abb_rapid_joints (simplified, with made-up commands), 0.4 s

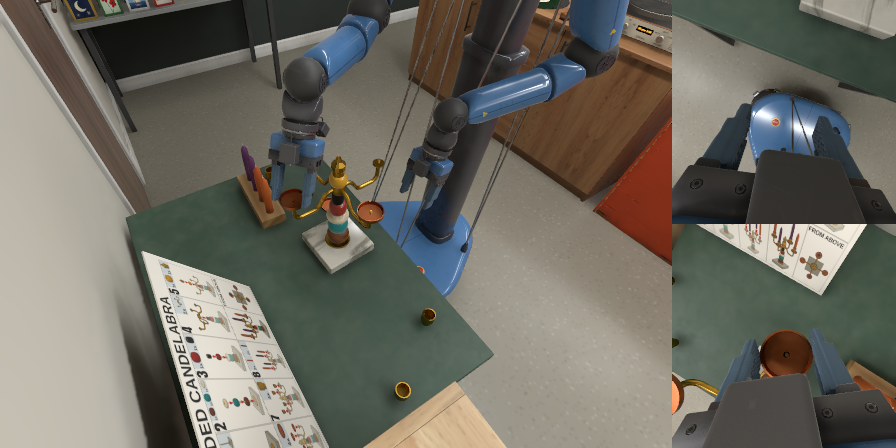R joints -35 31 65 2 -68 -5, 602 165 1000, 36 30 -88, 64 -76 0, 55. L joints -15 -34 112 -7 -65 28, 267 191 852, 26 5 -96, 17 -98 0, 68. Torso joints 826. Base. Camera 783 640 1519, -33 -55 -77, -86 51 0
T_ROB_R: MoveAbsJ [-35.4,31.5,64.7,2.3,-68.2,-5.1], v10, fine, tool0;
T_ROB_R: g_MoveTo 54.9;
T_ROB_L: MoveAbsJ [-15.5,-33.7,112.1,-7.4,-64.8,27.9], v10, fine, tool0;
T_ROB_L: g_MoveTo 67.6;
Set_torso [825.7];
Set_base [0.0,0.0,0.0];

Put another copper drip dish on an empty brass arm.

T_ROB_R: MoveAbsJ [-35.4,31.4,63.7,2.3,-67.1,-5.1], v20, fine, tool0;
T_ROB_R: g_MoveTo 45.0;
Set_base [0.0,0.1,0.0];
